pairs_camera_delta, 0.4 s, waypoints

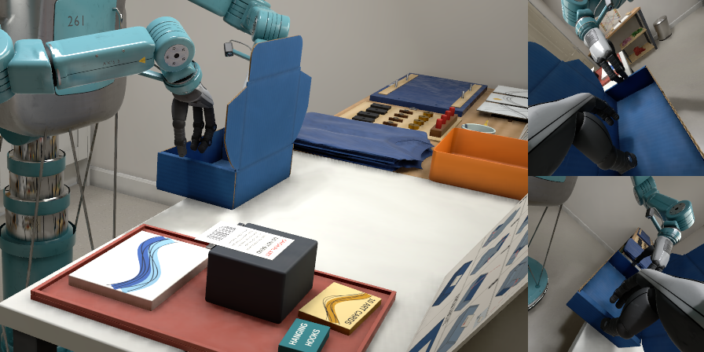R -133 -54 1308, -10 95 31, 47 -23 85, 30, tips 16 24 124, 21 69 125, 4 69 125. L -29 -86 1444, -9 94 32, 10 -32 94, 65, tips 15 -7 124, 21 -87 125, 4 -87 125. Base. Camera 1281, 9 -94 -32

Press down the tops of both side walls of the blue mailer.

R: position x=+4 y=+4 z=-11 rotation rx=+0.0 ry=+0.0 rz=-0.1 grip=-1 thumb thumb_x=-1 thumb_y=-1 thumb_z=+0 index index_x=+0 index_y=-1 index_z=+0 middle middle_x=+0 middle_y=-1 middle_z=+0 | L: position x=+14 y=-16 z=+39 rotation rx=-0.9 ry=+9.7 rz=+3.2 grip=-28 thumb thumb_x=+0 thumb_y=-15 thumb_z=+0 index index_x=+0 index_y=+15 index_z=+0 middle middle_x=+0 middle_y=+15 middle_z=+0 | base forward=+0 left=+0 turn_left=+0.0
